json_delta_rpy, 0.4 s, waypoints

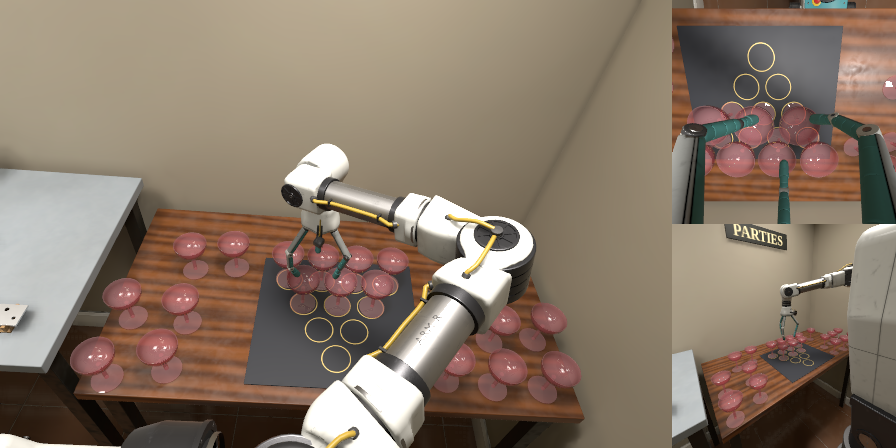R 593 -222 931, 0 0 -100, 50 86 0, 87, tips 0 -50 199, 44 25 199, -43 25 199. Base. Camera -76 -215 1733, 71 -4 -70, 1 -100 7

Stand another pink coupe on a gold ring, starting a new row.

{"arm": {"position": {"x": -39.9, "y": -176.4, "z": -3.6}, "rotation": {"roll": 0.0, "pitch": 0.2, "yaw": 0.0}, "thumb": {"thumb_x": 0.0, "thumb_y": -0.2, "thumb_z": 0.0}, "index": {"index_x": 0.6, "index_y": -0.3, "index_z": 0.0}, "middle": {"middle_x": -0.3, "middle_y": 0.2, "middle_z": 0.0}}, "base": {"forward": 0.0, "left": -0.2, "turn_left": 0.0}}
